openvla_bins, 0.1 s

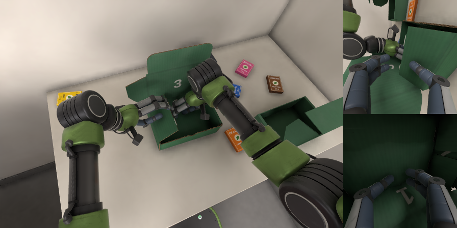R 35 -7 697, -50 44 75, -81 6 -58, 25, tips 0 -21 145, 12 21 147, -12 21 146. L -31 -10 562, 80 -20 56, -36 58 73, 42, tips 0 29 145, 12 -29 146, -12 -30 146. Base. Camera 636, 6 -47 -88

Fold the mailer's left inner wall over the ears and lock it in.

128 128 128 128 128 128 108 128 128 128 128 128 128 128 128 128 129 128 129 128 128 128 91 128 128 128 128 128 128 128 128 128 128 128 128
